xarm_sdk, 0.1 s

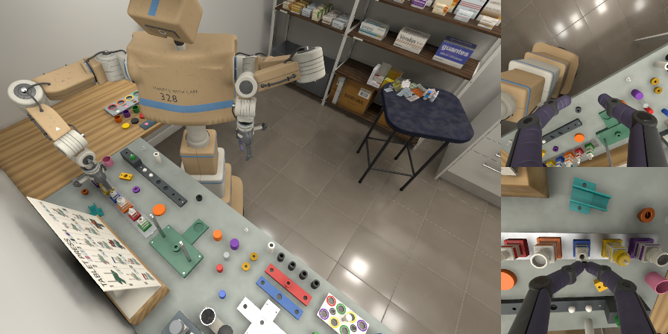R 333 -361 111, -6 -4 -100, -65 -76 7, 0, tips 0 -8 146, 0 8 147. L 286 245 301, 1 0 -100, 93 36 1, 37, tips 0 27 146, 0 -27 147. Base. Camera 944 227 1081, -60 4 -80, 2 100 4
right.set_servo_cartesian([332.6, -361.2, 111.2, 176.1, 1.0, -40.9])
right.set_gripper_position(1)
right.move_thumb(0.0, -8.3, 145.7)
right.move_index(0.0, 8.5, 146.8)
left.set_servo_cartesian([285.7, 244.7, 301.1, 179.7, 0.0, 111.2])
left.set_gripper_position(252)
left.move_thumb(0.0, 27.2, 146.0)
left.move_index(0.0, -26.7, 146.7)
base.move(0.0, 0.0, 0.0)

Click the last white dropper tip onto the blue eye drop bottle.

right.set_servo_cartesian([332.3, -360.0, 111.7, 176.1, 0.9, -40.8])
right.set_gripper_position(4)
right.move_thumb(0.0, -4.0, 144.0)
right.move_index(0.0, 2.2, 143.8)
left.set_servo_cartesian([285.8, 244.7, 301.1, 179.7, 0.0, 111.2])
left.move_thumb(0.0, 26.6, 145.9)
left.move_index(0.0, -26.7, 146.6)
